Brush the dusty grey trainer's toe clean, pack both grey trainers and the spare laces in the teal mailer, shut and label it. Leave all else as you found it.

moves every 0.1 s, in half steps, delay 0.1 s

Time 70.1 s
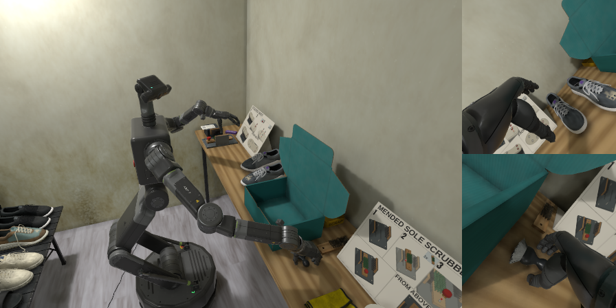C529 R576734445500600506595498532059t515509624i521584626m504584625r488585622l473583611e479670440 L495660632542590507409542505096t515512623i521394624m504394625r487393622l472396602e401670671

R496490500498504499500t500505500i500496500m500495500r500495500l499503498
Rt500505500i500496500r500495500l499502498
Rt500505500i500495500m500495500r500495500
Rt500504500i500495500m500495500r500495500
Rt500504500i500495500m500495500r500495500l500497500
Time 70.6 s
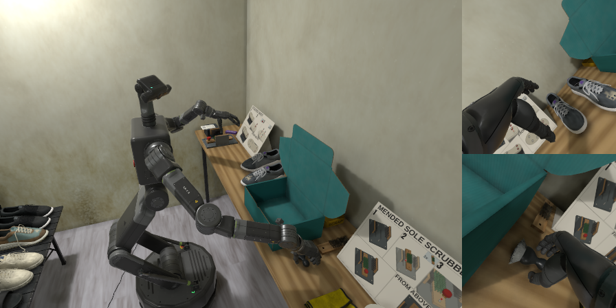C529 R576733445500600505595498531048t515515624i521579626m504578625r488578622l472585609e478670439 L495660632542590507409542505096t515512623i521394624m504394625r487393622l472396602e401670671

Rt500504500i500494500m500495500r500495500l500494500
Rt500504500i500494500m500495500r500495500
Rt500504500i500494500m500495500r500495500l500496500
Rt500504500i500494500m500495500r500495500l500495500
Rt500504500i500494500m500495500r500495500l500495500
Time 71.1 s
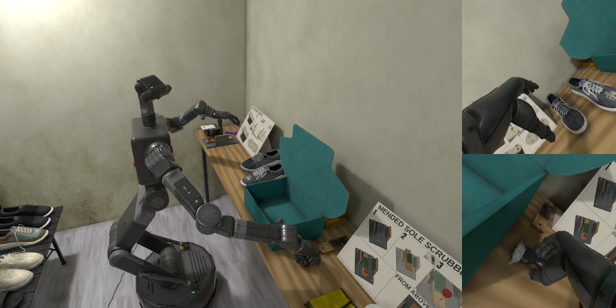C529 R576733445500600505595498531033t515521624i521570626m504569625r488570622l472578609e478670439 L496660632542590507409542505096t515512623i521394624m504394625r487393622l472396602e401670671

Rt500504500i500494500m500495500r500495500l500495500
Rt500504500i500494500m500495500r500495500l500495500
Rt500501500i500498500m500495500r500495500l500495500
Rt500499500m500495500r500495500l500495500
Rt500506499i500494499m500499500r500493500l500493500
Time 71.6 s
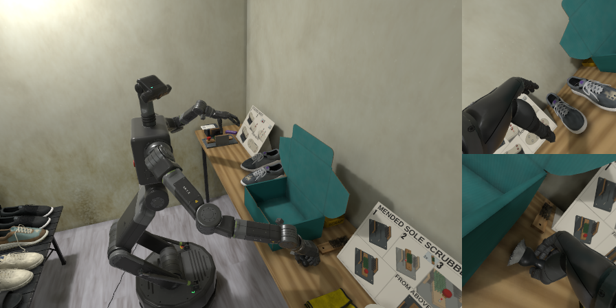C529 R576733445500600505595498531025t515523625i521564626m504562626r488562622l472569609e478670439 L496660632542590507409542505096t515512623i521394624m504394625r487393622l472396602e401670671

Rt501518496i500489497m500498499r500495500l500490500
Rt502528491i499485495m500496497
Rt502530490i499484494m500494497r500495498
Rt502529490i499482494m500493497l501497500
Ri500481493r501494498
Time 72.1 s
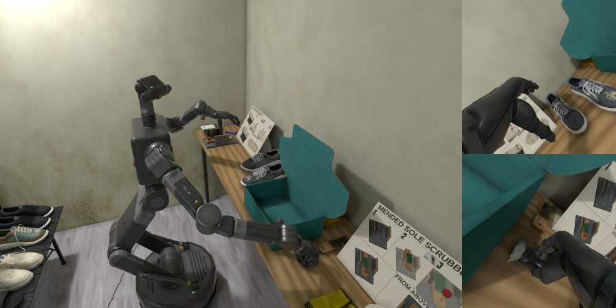C529 R576733445500600505595498531020t516527624i520563626m504561625r487558622l472559609e478670439 L496660632542590507409542505096t515512623i521394624m504394625r487393622l472396602e401670671

R499496502r501495498
hold
hold
R500472500
R499446497
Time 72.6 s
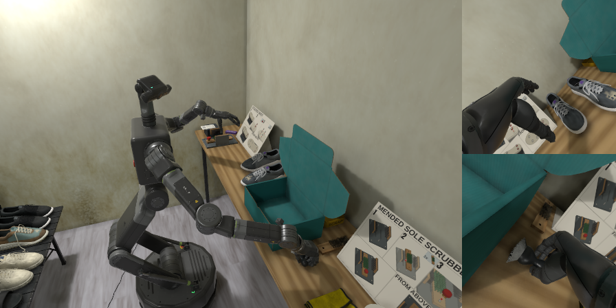C529 R576733445500600505595498531020t516526624i521562626m504560625r488557622l473557609e478670439 L496660632542590507409542505096t515512623i521394624m504394625r487393622l472396602e401670671

R504432486498502499500
R507432476495506497500
R511422477490510497500
R509414484487514495500t500529490
R502410513485516494500
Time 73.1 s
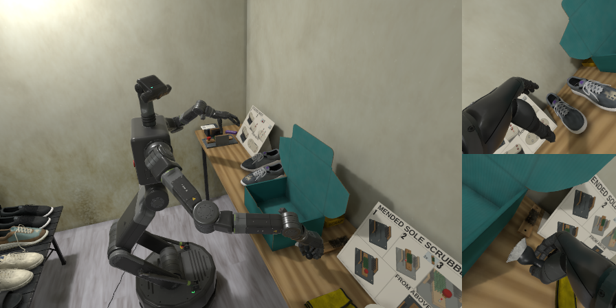C529 R578715440502600500597498526020t516526624i521562626m504560625r488557622l473557609e477663434 L496660632542590507409542505096t515512623i521394624m504394625r487393622l472396602e401670671

R489414542485516494500
R482422566485514494500
R477434575489512496500
R476442581490512497500
R473450586492510498500
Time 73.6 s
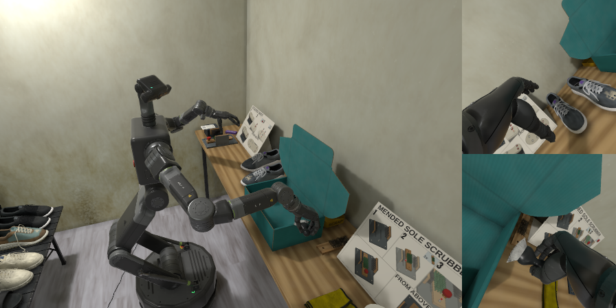C529 R575695453507599487599495513020t516526624i521562626m504560625r488557622l473557609e474656429 L495660632542590507409542505096t515512623i521394624m504394625r487393622l472396602e401670671

R473456591492508498500
R474462584494506499500e525500521
R483478553
R493490519
R497498501500500500500
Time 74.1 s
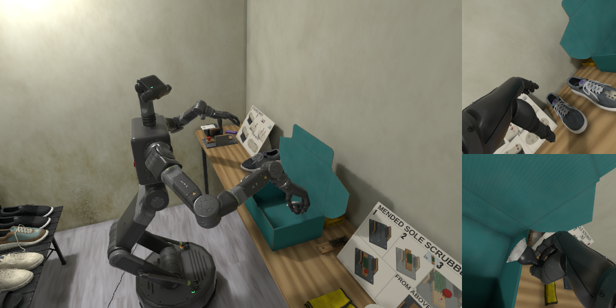C529 R570686471508598481599493508020t516526624i521562626m504560625r488557622l473557609e479656433 L496661632542590507409542505096t515512623i521394624m504394625r487393622l472396602e401670671

hold
hold
R499498502
Rt499529489m501495498 B499505500
B497514500
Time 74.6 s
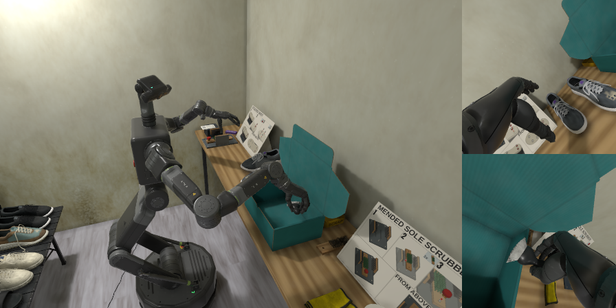C529 R569686471508598481599493508020t516526624i521562626m504560625r488557622l473557609e479656433 L495660632542590507409542505096t515512623i521394624m504394625r487393622l472396602e401670671

B494525501
B492535501
B490544501
B489551501
B487556502
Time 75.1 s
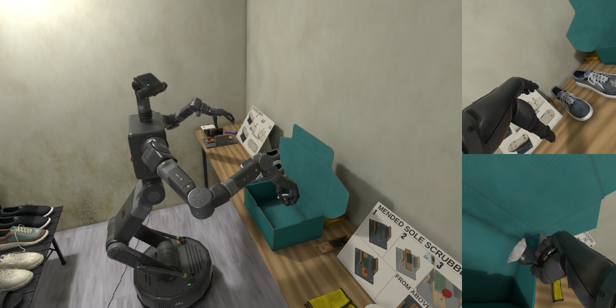C529 R558686491508598481599493508019t516527624i522562626m505560625r487558622l473557609e468656452 L484660651542590507409542505096t515512623i521394624m504394625r487393622l472396602e388669690

B486560502
B486562502
B486565502
B485565502
B486562502
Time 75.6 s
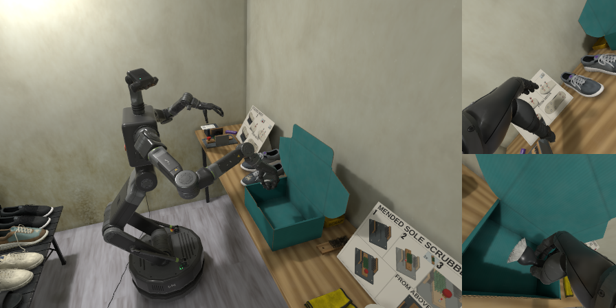C529 R542686518508598481599493509019t516527624i522562626m505560625r487558622l473557609e454656476 L467660678542590507409542504096t515512623i521394624m504394625r487393622l472396602e373670713

B487558502
B488553501
B490546501
B492538501
B493529501
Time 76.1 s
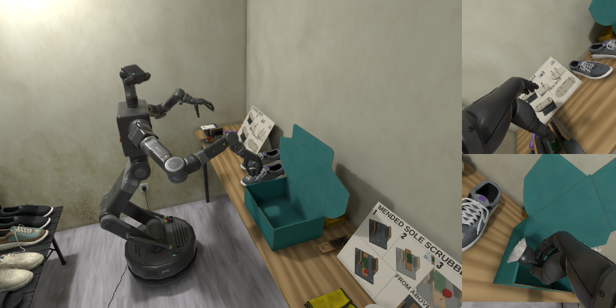C529 R525685547509598481599493509019t516527624i522562626m505560625r487558622l473557609e436656507 L449661707542590507409542503096t515512623i521394624m504394625r487393622l472396602e354670743

B495520501
B498509500
hold
hold
hold
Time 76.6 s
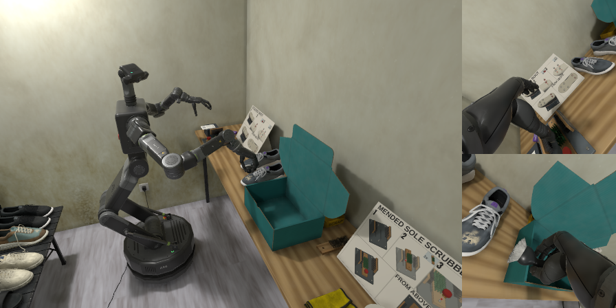C529 R523686551508598481599493509019t516527624i522562626m505560625r487558622l473557609e433656511 L446660711542590507409542504096t515512623i521394624m504394625r487393622l472396602e351670748

hold
hold
hold
hold
hold
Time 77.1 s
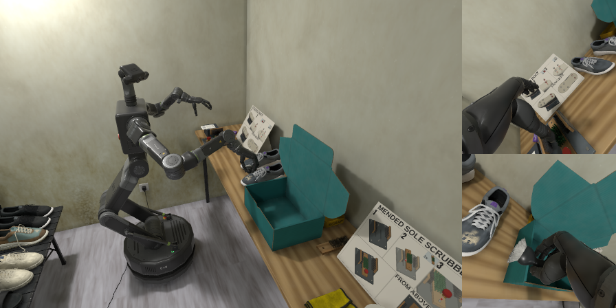C529 R523686551508598481599493509019t516527624i522562626m505560625r487558622l473557609e433656511 L446660711542590507409542504096t515512623i521394624m504394625r487393622l472396602e351670748

R491510536490510497500
R480522574482520494500
R476524593479526492500t501528490m499495499r501494497
R477522591478526490500
R476524590478526490500
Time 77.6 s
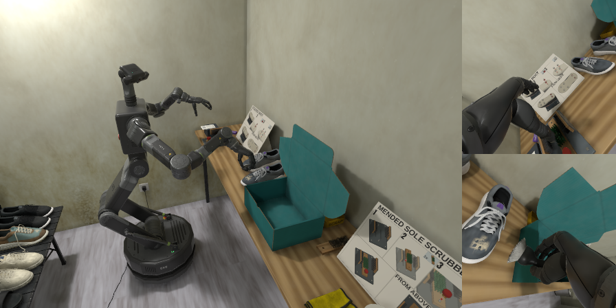C529 R519691567509594466599488494020t516527624i522562626m504560625r488558621l473557609e441664524 L446660711542590507409542504096t515512623i521394624m504394625r487393622l472396602e351670748

R478522582479524492500
R486512552487514495500
Rr501495498
hold
hold
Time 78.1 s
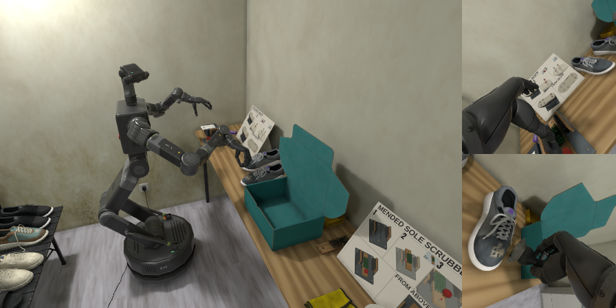C529 R516694579509589456597483484020t516527624i522562626m504560625r488558621l473557609e446668537 L446661711542590507409542504096t515512623i521394624m504394625r487393622l472396602e351670748

hold
hold
R498500499
hold
hold
hold
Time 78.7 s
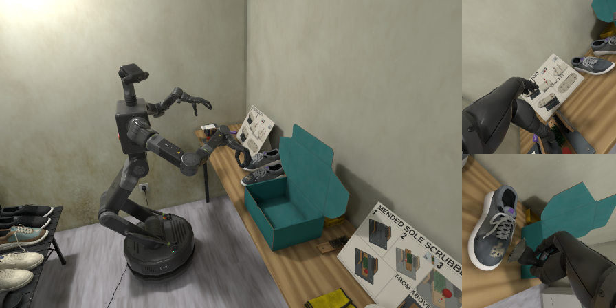C529 R516695578509590456597483485020t516527624i522562626m504560625r488558621l473557609e446668537 L446661711542590507409542504096t515512623i521394624m504394625r487393622l472396602e351670748

R504524514499502495500
R510550527497504489500e503520527
R511562532497504489500
R510554527499504490500
R504548516500502493500
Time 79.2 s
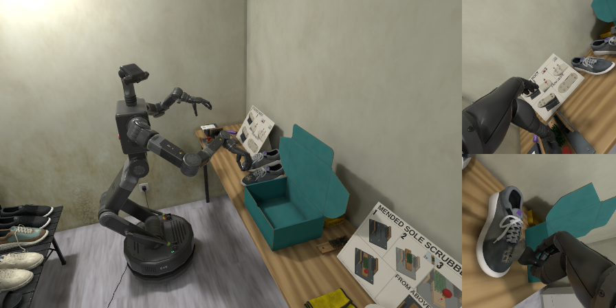C529 R519706584513588454595476482020t516527624i522562626m504560625r488558621l473557609e446673543 L446661711542590507409542504096t515512623i521394624m504394625r487393622l472396602e351670748

R500540504
R498526496
R497514489
R496502479
R495498469
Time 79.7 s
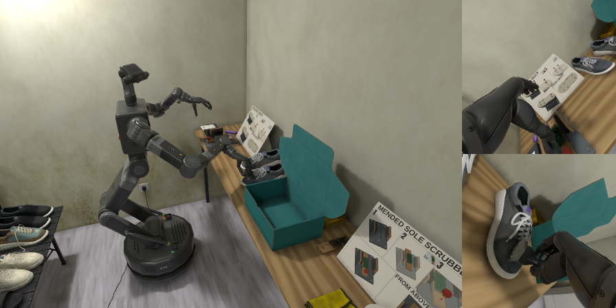C529 R519713583515588454595474482019t516527624i522562626m504561626r488558622l473557609e445676543 L446660711542590507409542504096t515512623i521394624m504394625r487393622l472396602e351670748

R496496463502500508500
R499498462503498515500
R501500463504498521500
R501504463503498523500i498481493m501494497r500496498
R501506463502498517500
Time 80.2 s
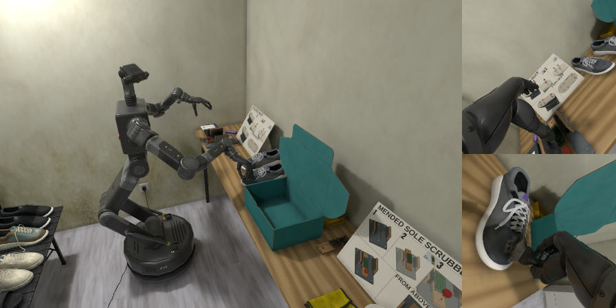C529 R518713573503590456598488483019t516527624i521562626m504560625r488558621l473557609e443673536 L446660711542590507409542504096t515512623i521394624m504394625r487393622l472396602e351670748

R497508466503498511500e493488475
R495500472
R498488487500500500500
R505472524497502489500
R513464561496502479500
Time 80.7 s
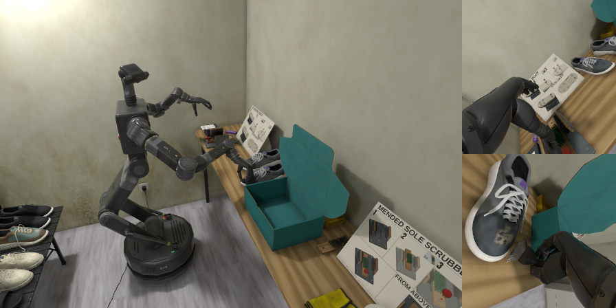C529 R518712569501590457598491483019t516527624i519562626m504560625r488558621l473557609e443671533 L446660710542590507409542504096t515512623i521394624m504394625r487393622l472396602e351670748

R518480580496502475500
R517504575496504475500
R508514542497502485500
R501510505
R496504479502500501500
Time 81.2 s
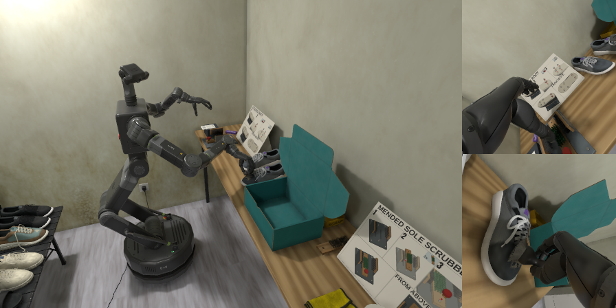C529 R522712583514588454595475482019t516527624i519562626m504560625r488558621l473557609e446675545 L446661711542590507409542504096t515512623i521394624m504394625r487393622l472396602e351670748

R496502467501500505500
R499502462503498515500
R501502463504496521500
R501504463504496521500t499528490m500495498r500497499e501480478
R501508463502498520500
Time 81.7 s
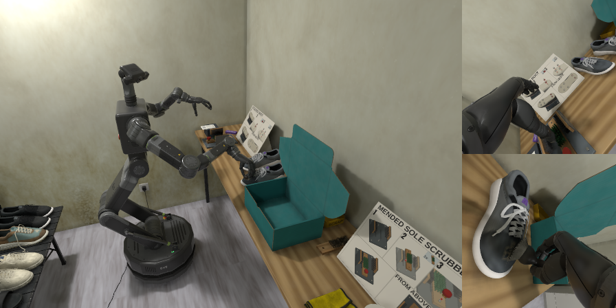C529 R522713574504590457598488483019t515527624i519562626m504560625r488558621l473557609e445672538 L446660711542590507409542504096t515512623i521394624m504394625r487393622l472396602e351670748

R497510461
R495510465
R494502474
R494488487
R491472527499500490500
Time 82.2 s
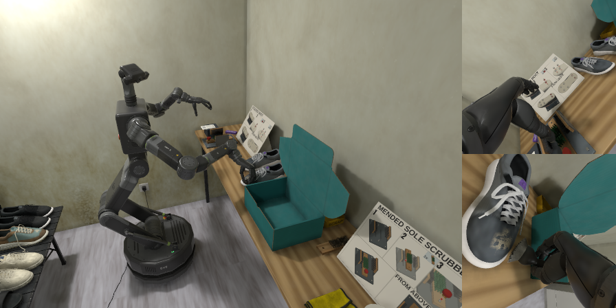C529 R521715567499590457598493483019t515527624i519562626m504561625r487559621l473557609e443671534 L446660711542590507409542504096t515512623i521394624m504394625r487393622l472396602e351670748

R488464565498502480500
R486488584495504476500
R486516580493504475500
R489524547496502484500
R495514509
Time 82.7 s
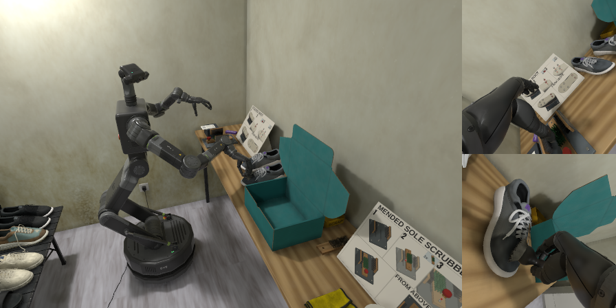C529 R519714584515588454595475482019t514527624i519562626m504561625r487559621l473557609e445676543 L446661711542590507409542503096t515512623i521394624m504394625r487393622l472396602e351670748

hold
hold
hold
hold
R497500485
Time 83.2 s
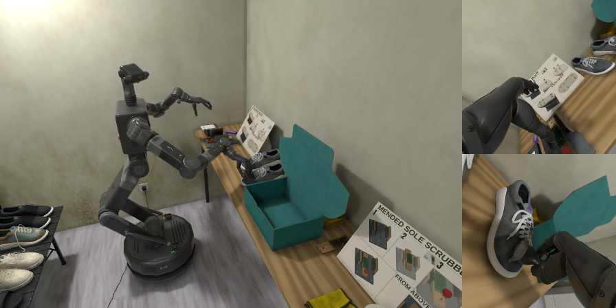C529 R519714583515588454595474482019t514527624i519562626m504561625r487559622l473557609e444676543 L446660711542590507409542504096t515512623i521394624m504394625r487393622l472396602e351670748

R494500471
R497498461503500506500
R500498461503498515500t502527490r501495498
R502500462504496521500e501480475
R502504464504496521500e501480478
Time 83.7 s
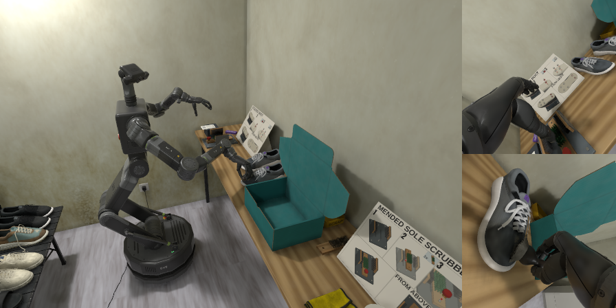C529 R518715574507590456597484483019t514527624i519561626m504561625r488559621l473557609e443674536 L446660711542590507409542504096t515512623i521394624m504394625r487393622l472396602e351670748

R501506463502498517500
R497508466500500512500
R494500474501500505500
R498488487500500500500
R507472525499502490500
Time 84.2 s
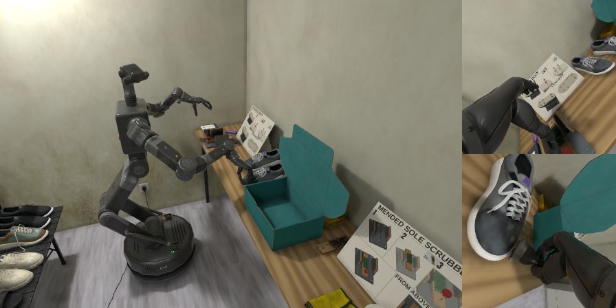C529 R518716567499590457598493483019t514527624i519562626m504561625r488559621l473557609e442672532 L446660711542590507409542504096t515512623i521394624m504394625r487393622l472396602e351670748

R513464561498502480500
R517480579496502475500
R516504572494504474500
R509514540496502484500
R501510505
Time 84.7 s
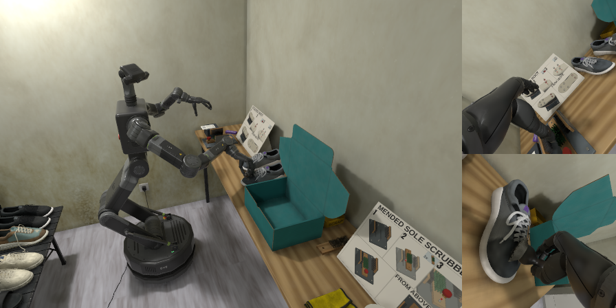C529 R522713583514588454595475482018t514527624i519562626m504561625r488559621l473557609e445675543 L446661711542590507409542503096t515512623i521394624m504394625r487393622l472396602e351670748

R496506479502500501500
R496502467502500508500
R499500462503498515500
R502502462504496521500
R502504464504496521500t502527490i501482493m500493497r500496499e500482479
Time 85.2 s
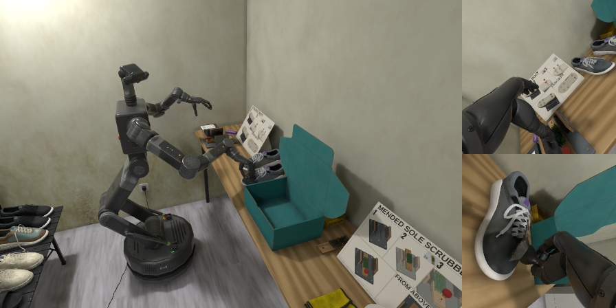C529 R522714576509589456597482482018t515528624i519561626m504561625r488559621l473557609e444675540 L446660711542590507409542504096t515512623i521394624m504394625r487393622l472396602e351670748

R501506463503498518500e499482481
R496510463502500513500
R493512464
R494504474500500500500
R495488485
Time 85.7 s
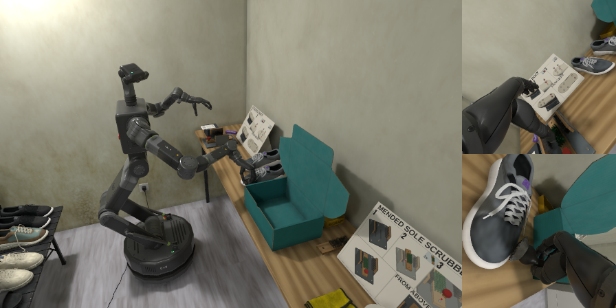C529 R521717567498590457598494483018t515528624i521561626m504561625r487558622l473557609e443672535 L446661711542590507409542504096t515512623i521394624m504394625r487393622l472396602e350669748

R491462508500500496500
R486440529498500492500
R484430539498502492500
R483430541498502492500
R483432541498500492500
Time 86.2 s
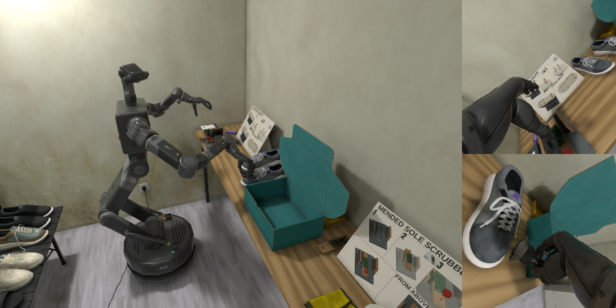C529 R519705572503590457598488483018t515528624i521561626m504561625r487558622l473557609e444670534 L446660711542590507409542504096t515512623i521394624m504394625r487393622l472396602e350669748

R483434537498500492500
R490458522
R496484507
hold
R498498499
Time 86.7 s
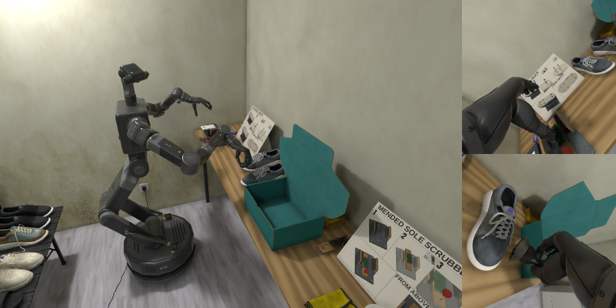C529 R516695578507589456597484483018t515528624i521561626m504561625r487558622l473557609e447667538 L446661711542590507409542504096t515512623i521394624m504394625r487393622l472396602e350669748

R500502500501500498500
R505528503500502493500e499508502
R513556505500504488500e496520507
R516568505498504487500e493528512
R514562504497502489500e490526513
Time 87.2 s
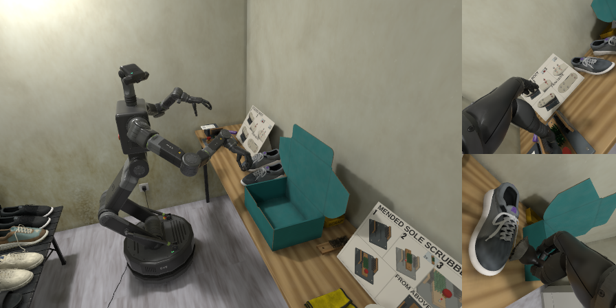C529 R519703579511589455596478481018t515528624i521561626m504561625r487558622l473557609e446670539 L446661711542590507409542504096t515512623i521394624m504394625r487393622l472396602e351670748

R507552504500500493500
R502542501
R499526495502500501500
R498516492502500504500
R499504486501500505500
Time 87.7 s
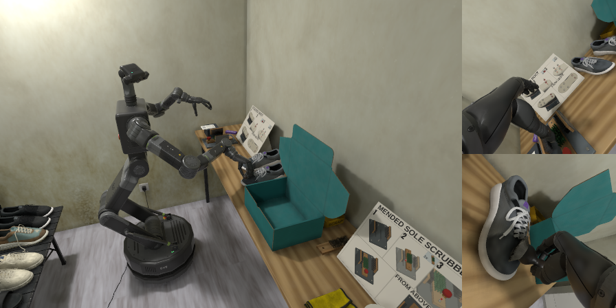C529 R520714579514588455595475481018t515528624i521561626m504561625r487558622l473557609e444675541 L446661711542590507409542504096t515512623i521394624m504394625r487393622l472396602e351670748

R499500481501498510500
R500500479502498513500t502527491i499483494r501495498
R500500479502498513500
R501500482503498511500
R501502482503498511500
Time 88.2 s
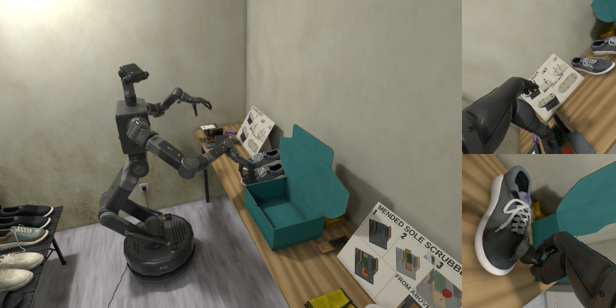C529 R521715575506590457597485482018t516528624i520561626m504561625r488558621l473557609e444674538 L446660711542590507409542504096t515512623i521394624m504394625r487393622l472396602e350670748

R499504481501500510500
R499504478501500510500
R498504480500500507500
R497504482
R496506484
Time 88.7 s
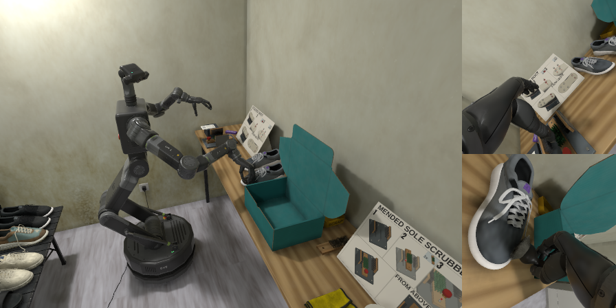C529 R520717570499591458598493482018t516528624i520561626m504561625r488558621l473557609e444672536 L446660711542590507409542504096t515512623i521394624m504394625r487393622l472396602e350670748

R494508483
R494508483
R496508484
R497508482r500497499
R495506481
